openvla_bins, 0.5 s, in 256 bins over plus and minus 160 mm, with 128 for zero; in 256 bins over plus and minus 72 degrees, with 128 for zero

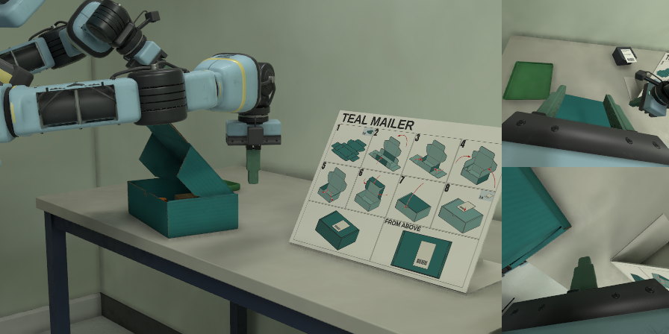R 5 22 1669, 0 98 20, 99 -2 12, 0. L -171 -190 1799, 66 59 47, 47 16 -87, 70. Base. Camera 1235, -1 -98 -18

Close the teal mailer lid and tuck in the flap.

120 127 147 127 126 128 0 95 189 91 121 125 140 163 128 128 128
